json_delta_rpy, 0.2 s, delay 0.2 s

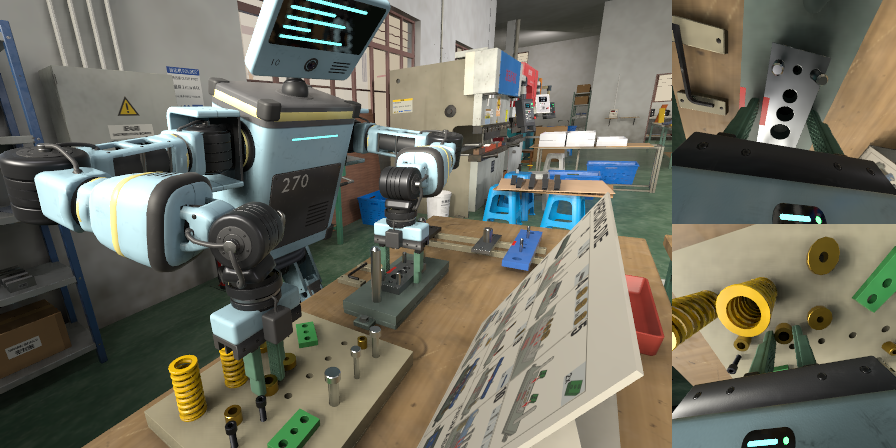R 444 -435 47, 1 0 -100, -9 100 0, 25. L 418 -33 43, 0 1 -100, 100 9 0, 67. Base. Camera 784 -653 377, -64 71 -28, 75 66 -6

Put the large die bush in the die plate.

{"right": {"position": {"x": -1.3, "y": 10.0, "z": 39.6}, "grip": 0.00}, "left": {"position": {"x": -3.1, "y": 8.9, "z": 41.6}, "rotation": {"roll": 0.3, "pitch": 0.3, "yaw": -0.1}, "grip": 0.65}}
